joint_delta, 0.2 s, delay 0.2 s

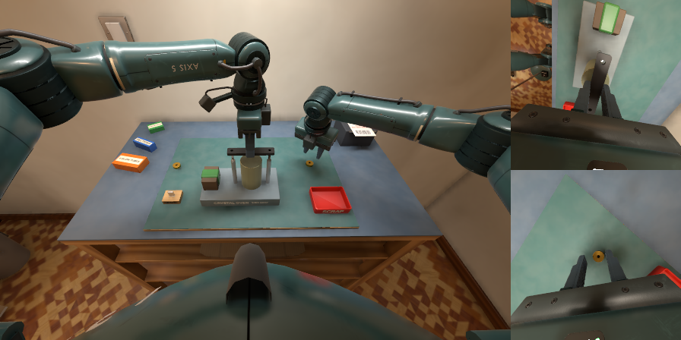R joints 85 31 -94 79 68 -81 -91, 589 -202 72, 25 -18 -95, -62 -79 -2, 35. L joints 101 12 -96 80 -79 88 158, 484 2 178, 0 0 -100, 100 0 0, 21. Torso joints 414. Base. Head -1 46. Camera 110 -2 493, 69 -2 -72, -2 -100 0

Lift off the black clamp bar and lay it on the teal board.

R576493561479600390600540 L515492511402512536413479 B500500500
